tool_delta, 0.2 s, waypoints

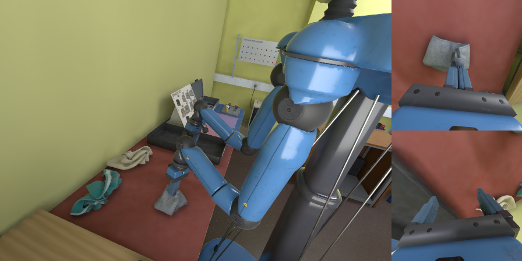R 34 569 952, -18 98 -11, -64 -20 -74, 93. L -16 619 630, -14 98 -13, -60 -19 -77, 6. Base. Camera 704, 6 45 89, 99 -14 0

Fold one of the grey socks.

R500500500500500500500 L501474510488501506499 B500500500
